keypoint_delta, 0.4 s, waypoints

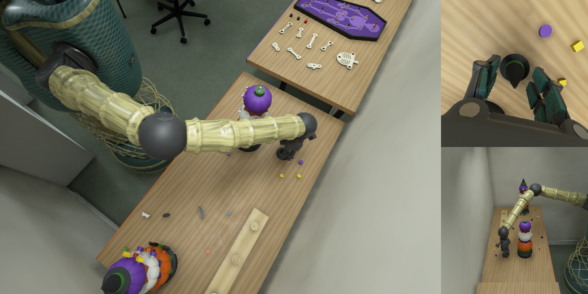R 280 901 359, 0 100 0, -19 0 -98, 58. Base. Camera 947, -1 92 38, 100 1 0

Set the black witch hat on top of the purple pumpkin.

R499522500501500499501500499 B500500500
